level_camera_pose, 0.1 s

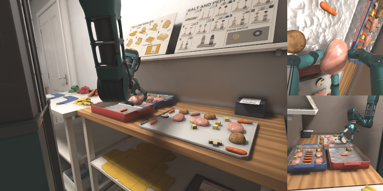R -46 173 789, 25 76 60, 66 -58 47, 59, tips 0 -36 152, 32 19 152, -35 20 152. Base. Camera 270, -1 19 98, 100 5 0
R489543447525576560566442547059t500500500i500500500m500500500 B500500500

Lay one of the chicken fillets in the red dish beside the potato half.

R484545452515573566538434564044t500504499i495497499m505498499
